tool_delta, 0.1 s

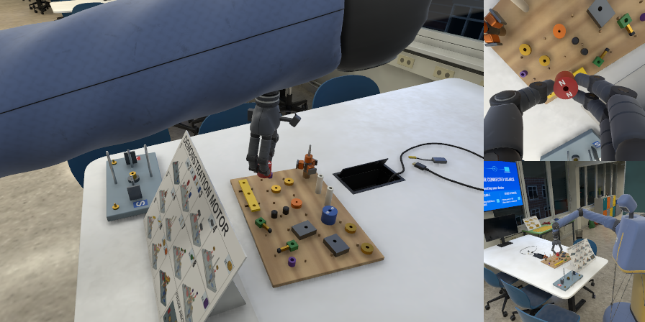R 59 502 734, 0 100 -1, -40 -1 -92, 28, tips 0 -26 176, 15 26 178, -15 24 178. Base. Camera 650, 0 56 83, 100 1 0

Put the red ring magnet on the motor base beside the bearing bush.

R447482489500500506485t500515495i500486496m500489497 B500500500
